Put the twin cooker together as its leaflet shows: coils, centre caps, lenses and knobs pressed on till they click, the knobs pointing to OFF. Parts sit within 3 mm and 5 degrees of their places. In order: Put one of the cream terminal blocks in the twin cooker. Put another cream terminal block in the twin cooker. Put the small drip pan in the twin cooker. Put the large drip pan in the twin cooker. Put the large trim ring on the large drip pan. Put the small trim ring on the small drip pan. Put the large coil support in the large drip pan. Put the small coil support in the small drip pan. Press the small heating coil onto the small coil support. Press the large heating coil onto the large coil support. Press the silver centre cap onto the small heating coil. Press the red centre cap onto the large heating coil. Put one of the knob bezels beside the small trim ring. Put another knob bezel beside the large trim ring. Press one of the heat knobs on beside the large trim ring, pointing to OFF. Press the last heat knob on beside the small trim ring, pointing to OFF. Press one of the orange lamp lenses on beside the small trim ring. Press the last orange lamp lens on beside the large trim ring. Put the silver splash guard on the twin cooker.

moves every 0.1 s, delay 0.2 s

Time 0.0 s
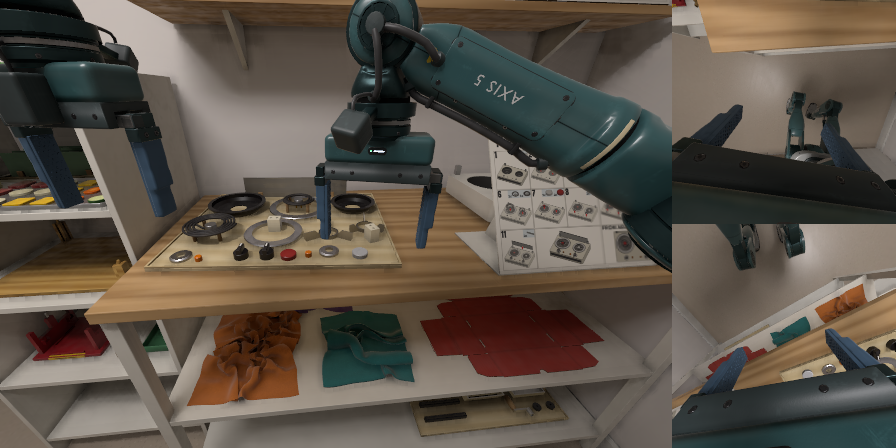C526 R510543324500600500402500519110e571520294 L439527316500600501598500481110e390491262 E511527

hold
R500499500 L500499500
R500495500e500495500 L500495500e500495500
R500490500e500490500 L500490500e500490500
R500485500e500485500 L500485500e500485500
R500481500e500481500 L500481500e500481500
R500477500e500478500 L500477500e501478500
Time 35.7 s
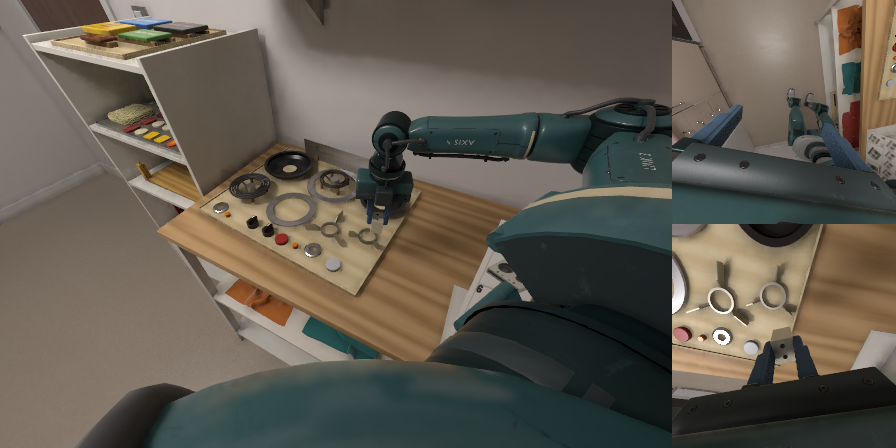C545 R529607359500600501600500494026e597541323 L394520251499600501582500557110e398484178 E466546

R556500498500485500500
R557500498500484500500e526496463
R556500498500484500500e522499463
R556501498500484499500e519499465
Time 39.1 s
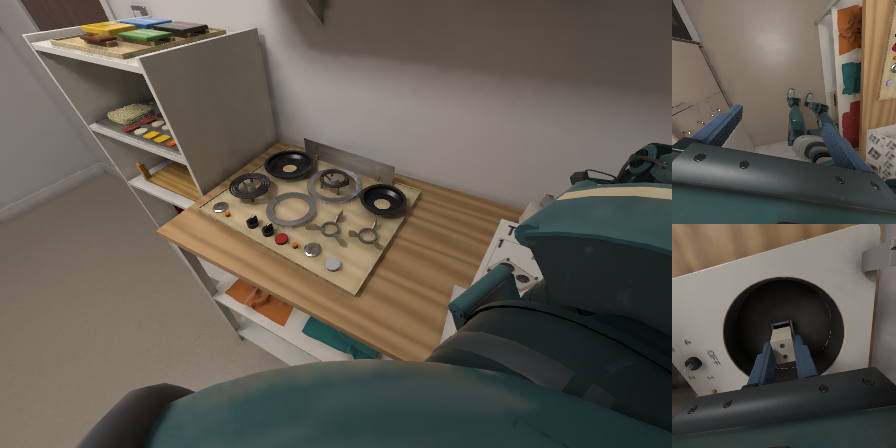C545 R648623354500600500548500588026e616542291 L394520251499600501582500557110e398484178 E466546

hold
hold
hold
R500501500
R500503500
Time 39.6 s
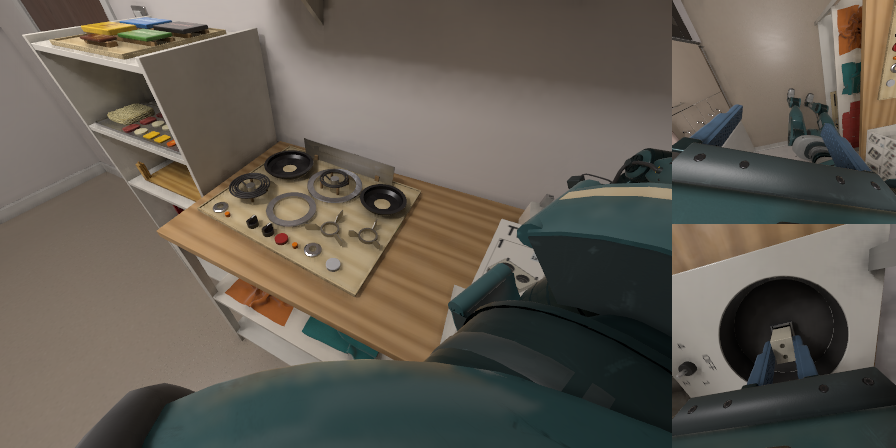C545 R648624354500600500548500588026e616543291 L394520251499600501582500557110e398484178 E466546

R500505500
R500505500
R500505500
R500505500
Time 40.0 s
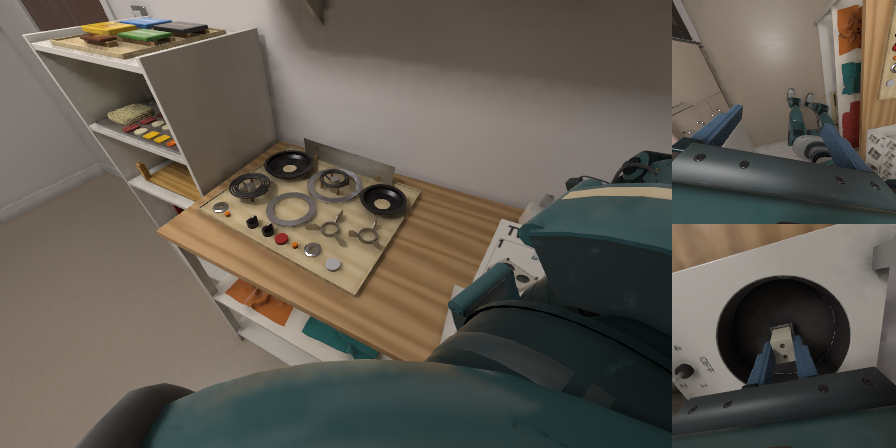C545 R648626354500600500548500588026e616543292 L394520251499600501582500557110e398484178 E466546

R500505500
R500505501
R500504500
R500502500
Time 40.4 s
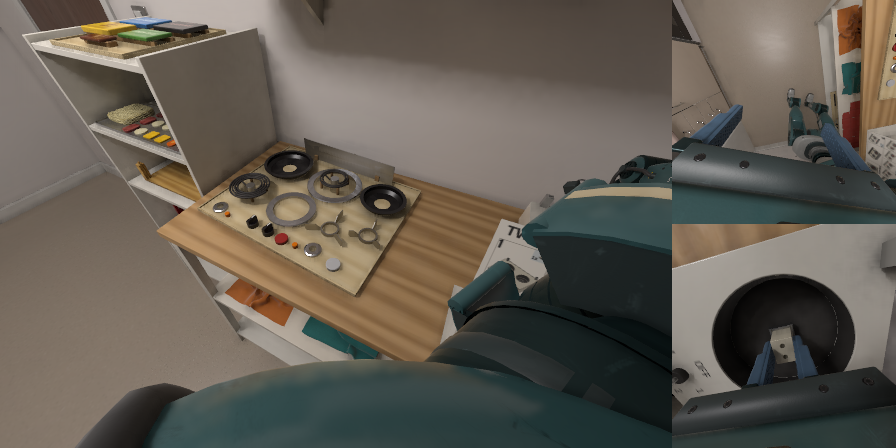C545 R648628354500600500548500588026e615544293 L394520251499600501582500557110e398484178 E466546

hold
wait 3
R500500500500500500515
R500500500500500500509
hold
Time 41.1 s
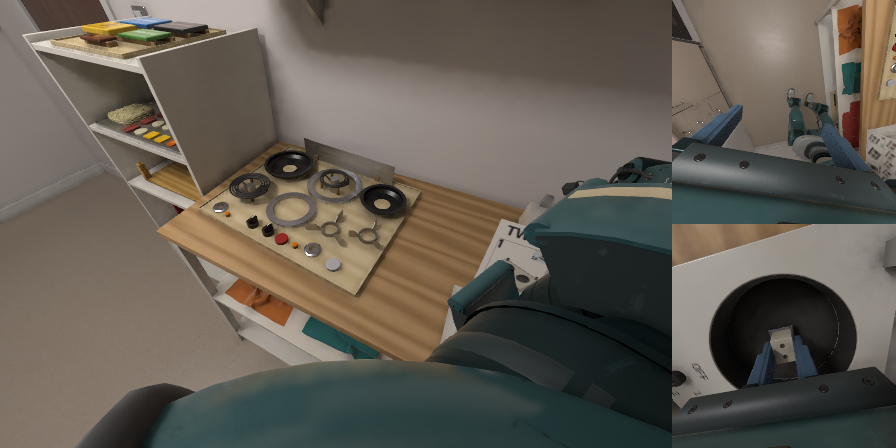C545 R648628354500600500548500588026e615544293 L394520251499600501582500557110e398484178 E466546

hold
R500496500
R500488500
R500476500
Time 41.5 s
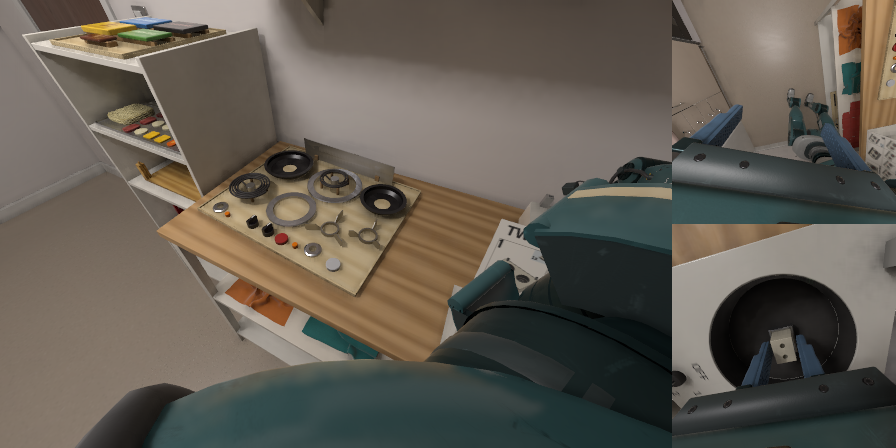C545 R648628354500600500548500588035e615544293 L394520251499600501582500557110e398484178 E466546

R499465500
R490462502501501500500
R474467507503501499500e505493479
R460478511504500498500
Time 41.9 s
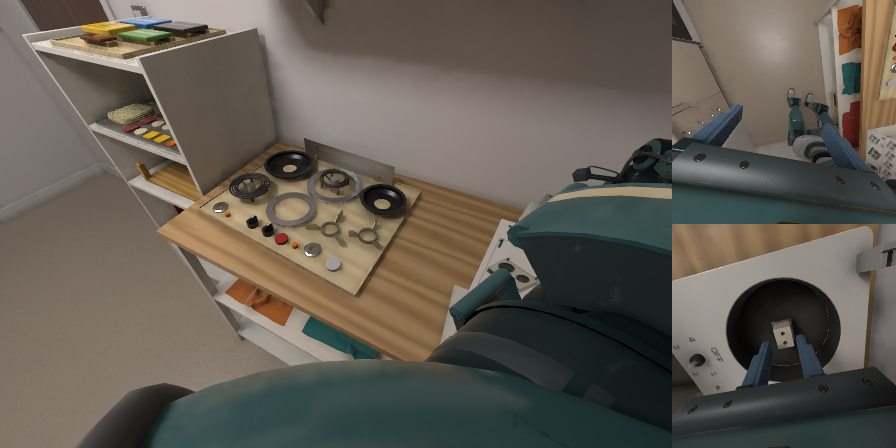C545 R645613355500600501549499587035e617540288 L394520251499600501582500557110e398484178 E466546

R451490514505500497500
R447498514505501497500
R448500515505501497500e500499501
R448500516506501497485e499502506
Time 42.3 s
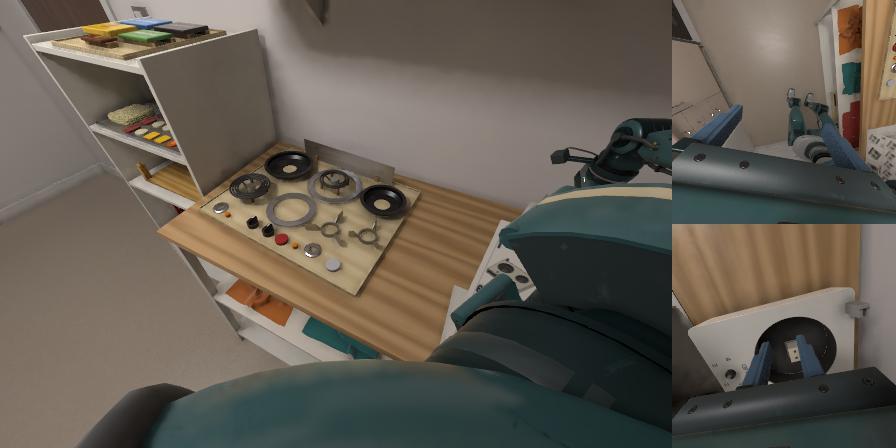C545 R627609360505600508549491587035e619538283 L394520251499600500582500557110e398484178 E466546

R448500517507500497500
R447500518507500497500
R447500518507501497500
R448499518507501497500
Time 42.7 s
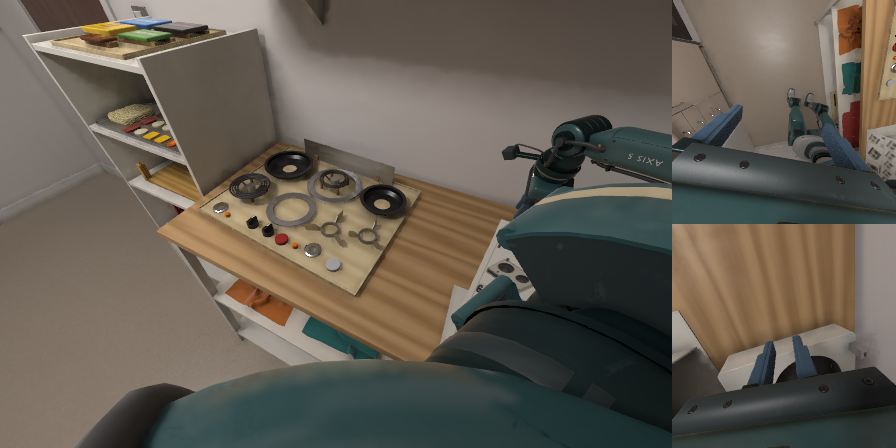C545 R605609367510598517549480585020e617537287 L394520251499600501582500557110e398484178 E466546

R449499517507501496500
R449500517507501496500
R448499517507501496500
R448499517507501496500
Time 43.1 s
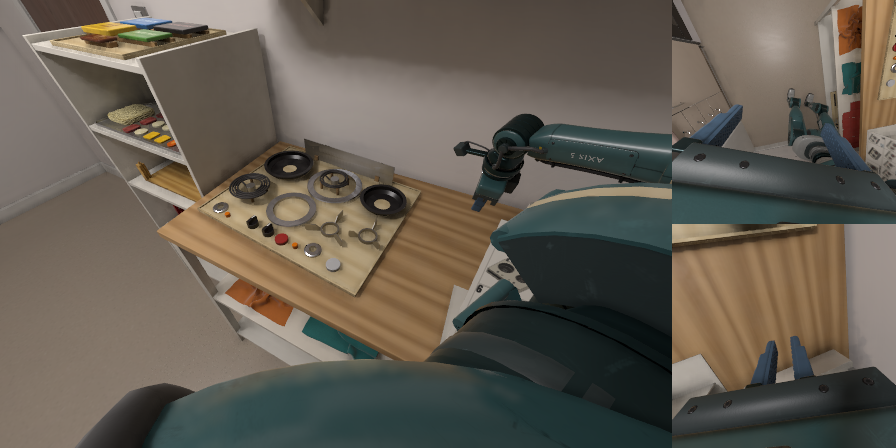C545 R579609376517594529548467581020e613538299 L394520251499600501582500557110e398484178 E466546

R448499517507501496500
R448499517507501496500
R449499516507500496500
R448500515507500496500e465504538
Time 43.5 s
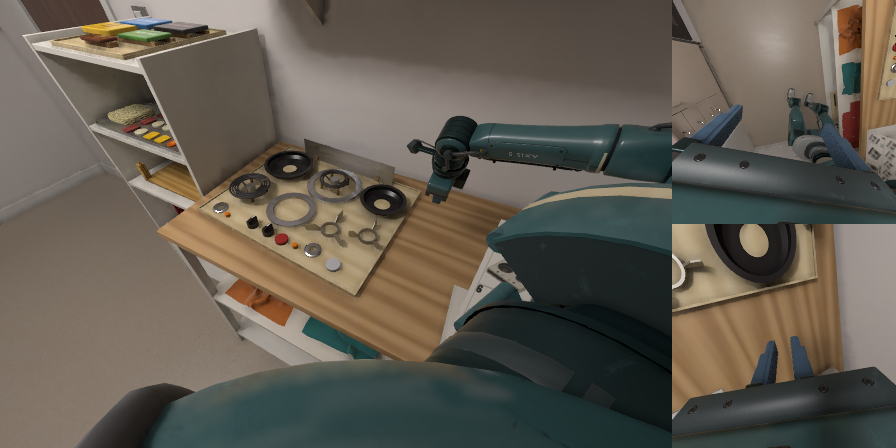C545 R560608383522590537547457577020e603540316 L394520251499600501582500557110e398484178 E466546

R447500514506501496500
R449505514506501496500
R453518512505500497500
R465528510505500498500
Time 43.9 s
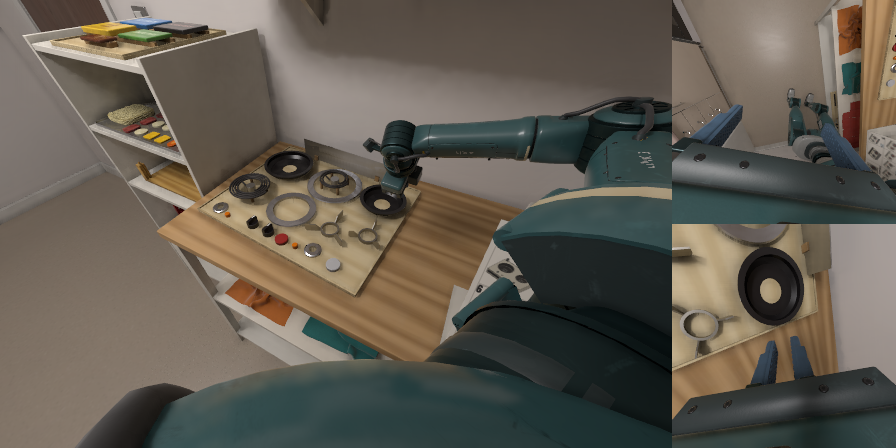C545 R535610390529584546545446572020e586542331 L394520251499600501582500557110e398484178 E466546

R478535508504500498500
R491534505503500498500
R497525502
R500514501
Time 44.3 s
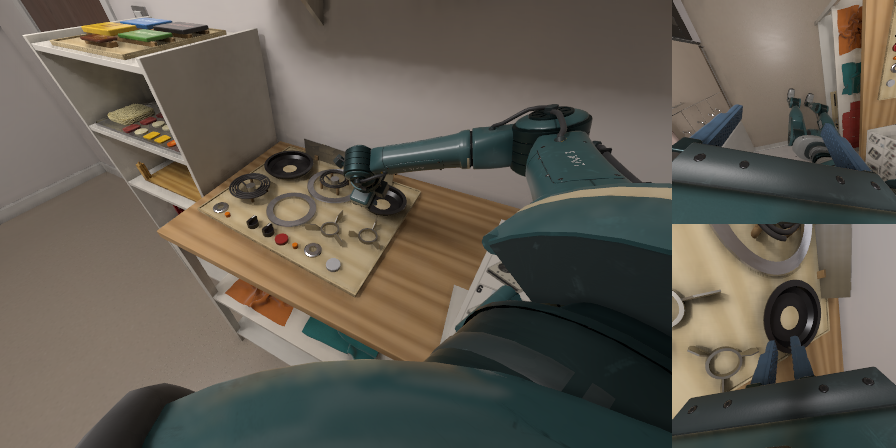C545 R527623392531581549543442569020e573548338 L394520251499600501582500557110e398484178 E466546

hold
hold
hold
R500500500
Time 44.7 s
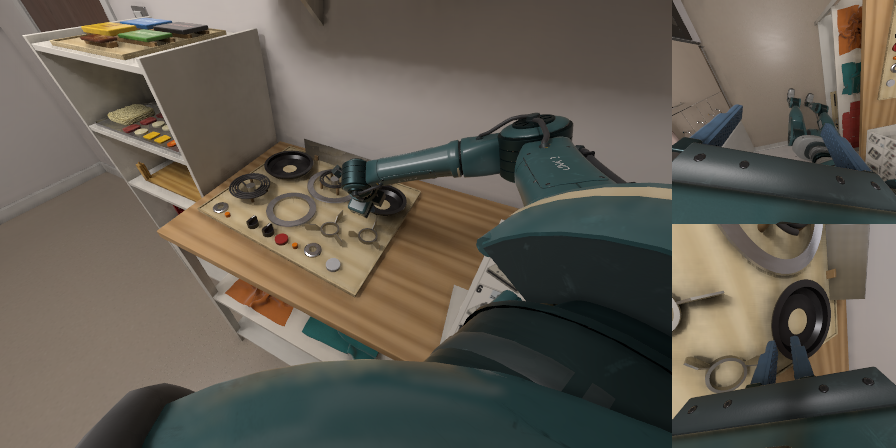C545 R527626393531581550543441569020e572550338 L394520251499600501582500557110e398484178 E466546

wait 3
R498506498
R497511497
R501516502
R505518509
R506516510
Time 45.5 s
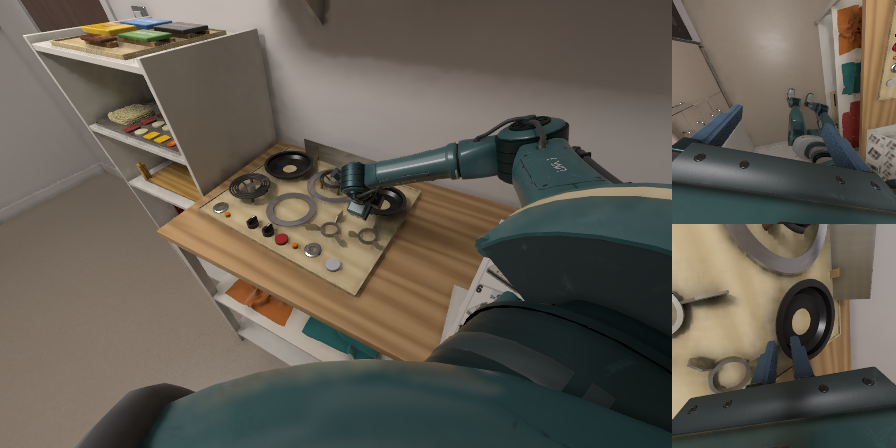C545 R526629392531581550543441569020e570552338 L394520251499600501582500557110e398484178 E466546

R504511507
R502506503
hold
hold
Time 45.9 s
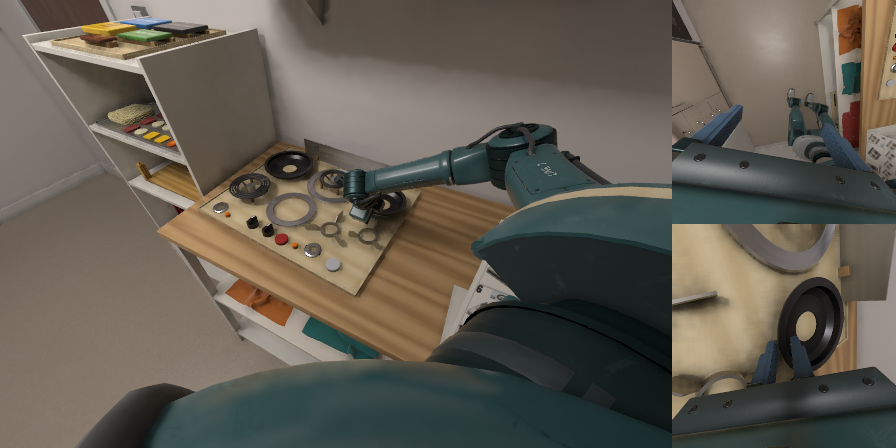C545 R528635396531581550543441569020e569554338 L394520251499600501582500557110e398484178 E466546

R500499500500501500480
hold
R500500501
hold
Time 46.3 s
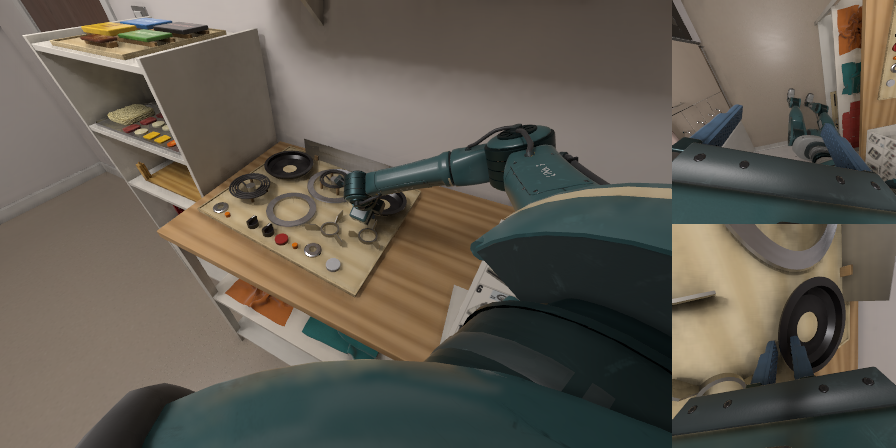C545 R528635396531581550543441568015e569554338 L394520251499600501582500557110e398484178 E466546

hold
hold
R500492500
R500482500
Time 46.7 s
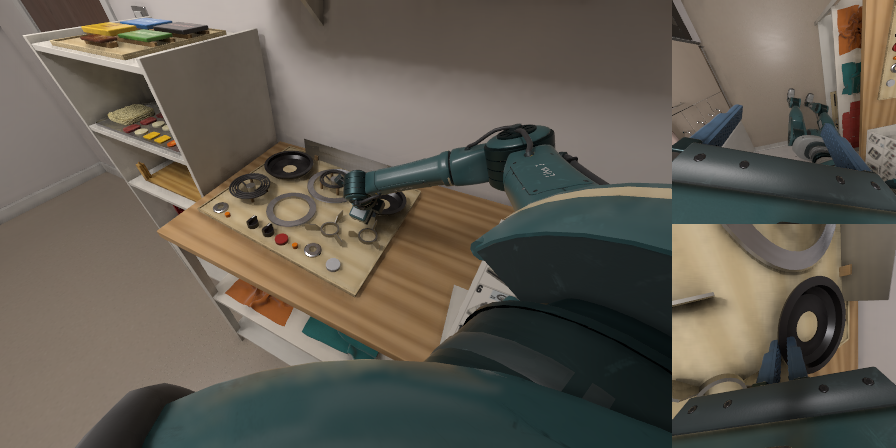C545 R528635396531581549544441568011e569554339 L394520251499600501582500557110e398484178 E466546

R500469500e508484500
R502459499
R510453496500503500500
R520452493500507500500
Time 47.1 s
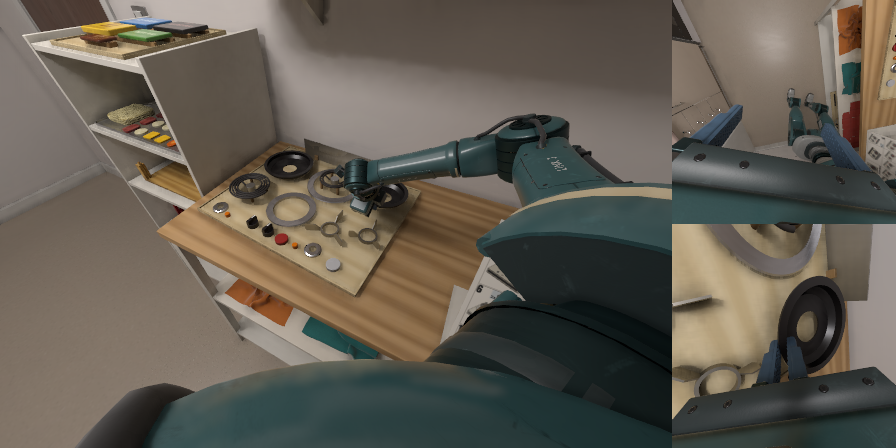C545 R528623396531581550544441568011e572548338 L394520251499600501582500557110e398484178 E466546

R533461490500509499500
R542470488500510499500
R550482486500510500500
R552491485500510500500
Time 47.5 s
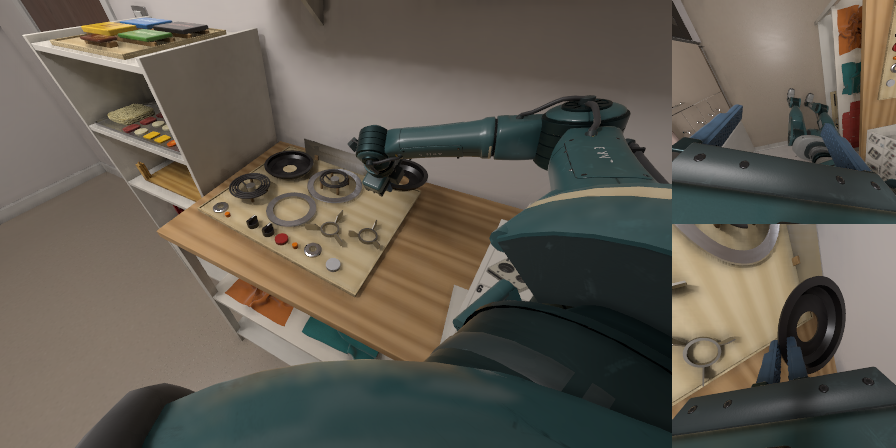C545 R544605391538581545553441562011e585542332 L394520251499600501582500557110e398484178 E466546

R554497484500511499500
R554499483500512499500
R553500483500512500500
R553500482500512500500
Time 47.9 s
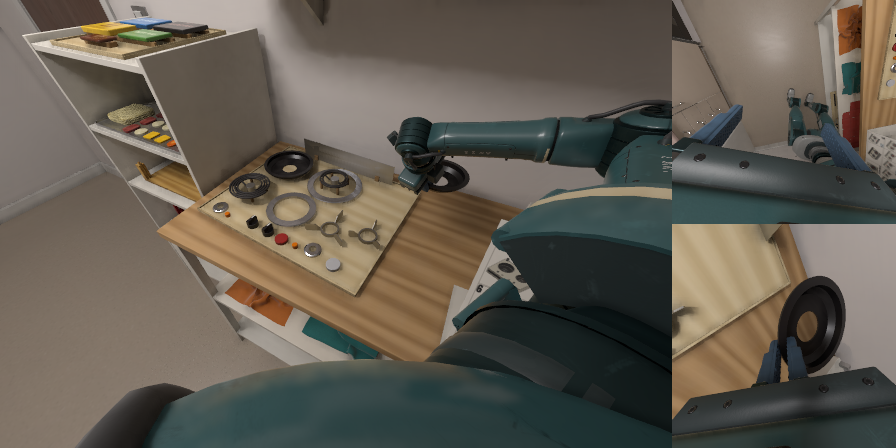C545 R564604384544581539561441554011e599540321 L394520251499600501582500557110e398484178 E466546

R552500481500512499500
R552500480500513499500
R552499480500513500500e518497470
R553499479500513500500e518499469
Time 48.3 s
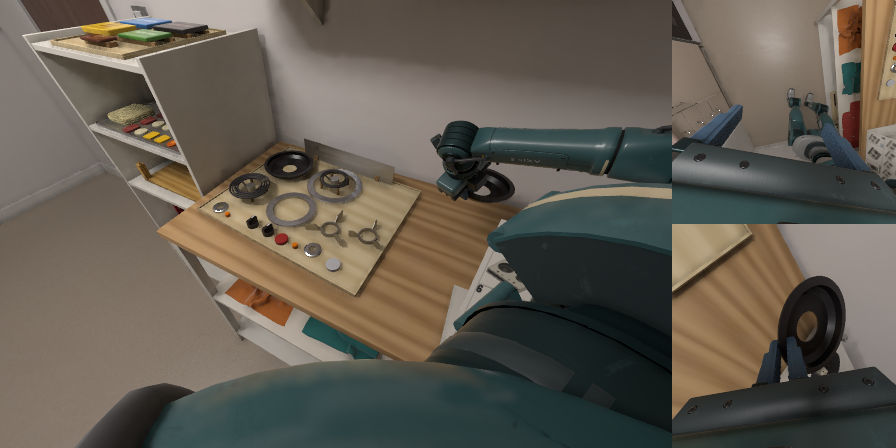C545 R587604376550581530569441542011e609538308 L394520251499600501582500557110e398484178 E466546

R551500479500513500500e515498470
R551500478500514499500e513498471
R551500477500514499500e510498473
R551500477500514499500e509498473
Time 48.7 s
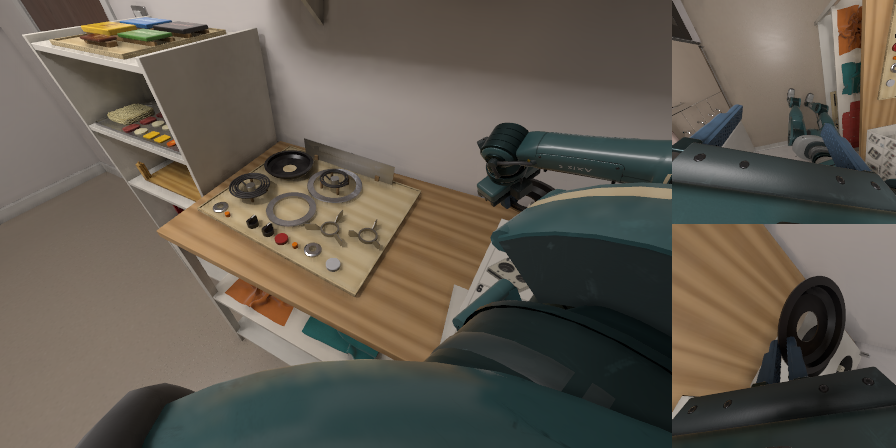C545 R609604367555581520577442527011e615538294 L394520251499600501582500557110e398484178 E466546

R551500477500514500500e507498475
R551500476500514500500e506497476
R550499476500514499500e504497481
R549499476500513499500e503498484
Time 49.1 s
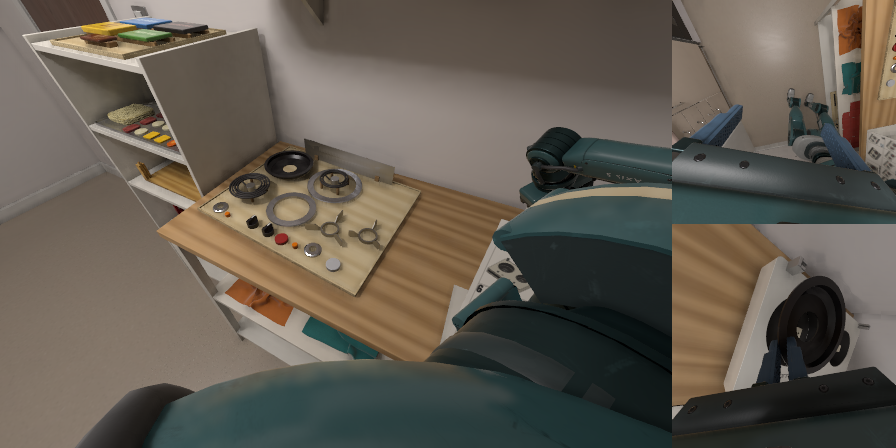C545 R634604355558581506581442508011e618537283 L394520251499600501582500557110e398484178 E466546

R550500477500513499500e503501484
R550500477500513500500
R550500477500513500500
R551499477500512499500
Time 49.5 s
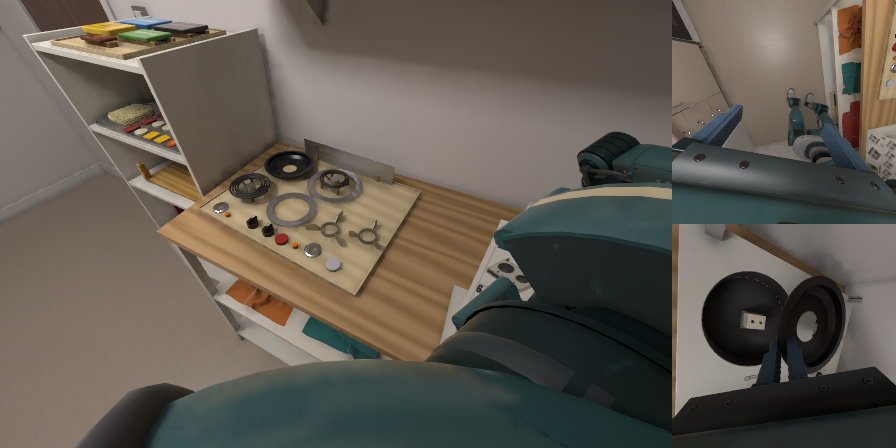C545 R656605345558581494581442492011e619537277 L394520251499600501582500557110e398484178 E466546

R549500478500511499500e501505499
R548504479500511499500
R537515484500509499500
R524525489500507499500
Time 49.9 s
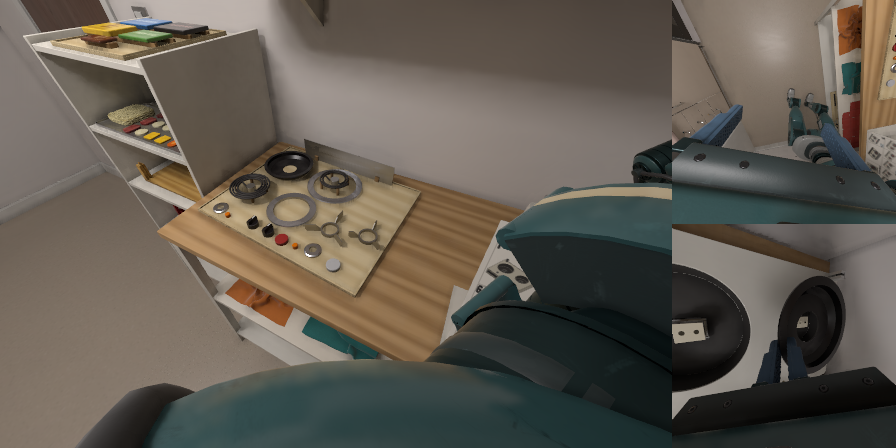C545 R675605336557581485579442480011e620538277 L394520251499600501582500557110e398484178 E466546

R511524494
R503517498500502500500
R499508500
R499502501
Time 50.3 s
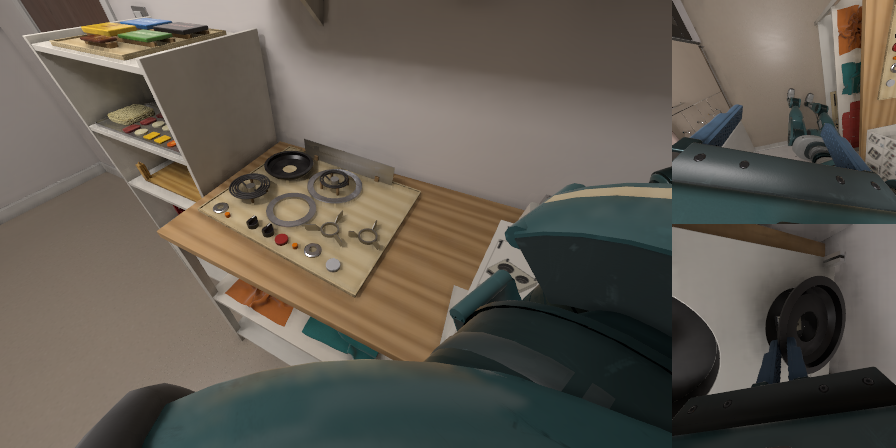C545 R681615333556581481577441474011e619541282 L394520251499600501582500557110e398484178 E466546

hold
hold
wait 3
R499501500503500505500
R498501500505500509500e501506490
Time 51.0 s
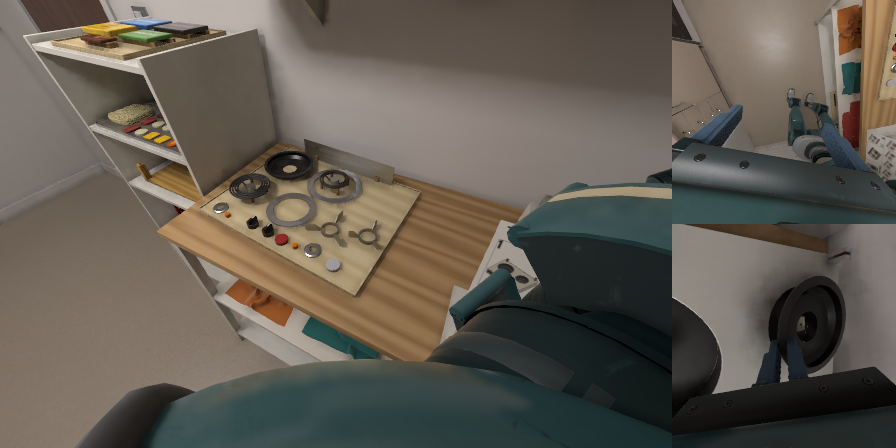C545 R681615333555582481577442474011e619542282 L394520251499600501582500557110e398484178 E466546

R499501500504500507500
hold
hold
hold
